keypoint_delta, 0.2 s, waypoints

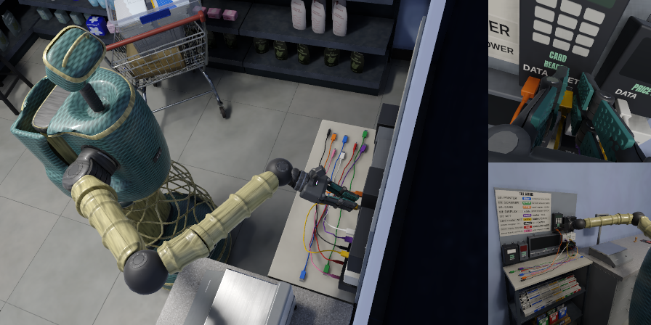R 137 1207 614, 88 33 -34, -36 -1 -93, 15. Base. Camera 1503, -13 83 54, 99 15 0

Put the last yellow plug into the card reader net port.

R501501497497499489508499517 B500500500
